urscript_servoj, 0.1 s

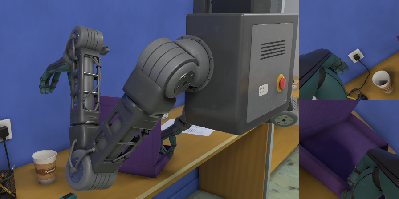R joints -8 43 -14 111 41 -52 -4, 446 -277 789, -1 0 -100, 89 46 -1, 3, tips 15 36 124, 17 55 124, 4 53 125, -12 52 121. L joints 29 13 -14 134 5 -114 22, 493 199 1131, 17 2 -99, -98 -9 -17, 96, tips 15 12 123, 21 -106 124, 4 -106 125, -13 -107 122. Torso joints 390. Base. Camera -406 820 1374, 63 -74 -24, -76 -65 -1
servoj([-0.1450, 0.7513, -0.2492, 1.9321, 0.7119, -0.9022, -0.0768]) # right
rq_move(246) # right
set_thumb([0.015, 0.036, 0.124]) # right
set_index([0.017, 0.055, 0.124]) # right
set_middle([0.004, 0.053, 0.125]) # right
set_ring([-0.012, 0.052, 0.121]) # right
servoj([0.5065, 0.2313, -0.2373, 2.3357, 0.0892, -1.9975, 0.3924]) # left
rq_move(0) # left
set_thumb([0.015, 0.012, 0.123]) # left
set_index([0.021, -0.106, 0.124]) # left
set_middle([0.004, -0.106, 0.125]) # left
set_ring([-0.013, -0.107, 0.122]) # left
set_torso([0.390])
set_base([0.000, 0.000, 0.0000])

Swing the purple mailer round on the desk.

servoj([-0.2179, 0.6671, -0.2236, 2.0139, 0.5023, -0.9529, 0.1144]) # right
rq_move(255) # right
set_thumb([0.016, 0.067, 0.109]) # right
set_index([0.020, 0.036, 0.116]) # right
set_middle([0.005, 0.044, 0.120]) # right
set_ring([-0.012, 0.049, 0.120]) # right
